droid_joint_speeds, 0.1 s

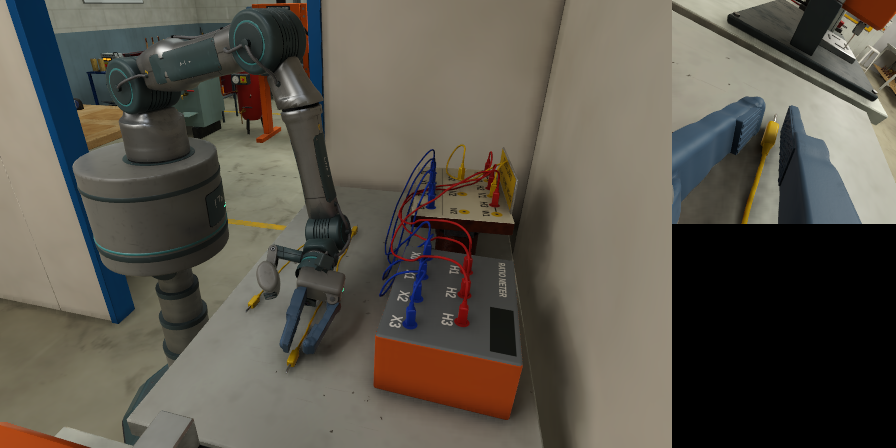R joints 32 70 98 -103 66 -23, 412 -500 34, -23 -91 -35, -97 19 16, 20. Torso joints 310. Base. Camera 503 -1032 532, -2 89 -46, 100 1 -2

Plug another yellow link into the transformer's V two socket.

[0.01, 0.08, -0.05, -0.02, 0.00, 0.03, 0.77, 0.000, 0.000, 0.000, 0.00]
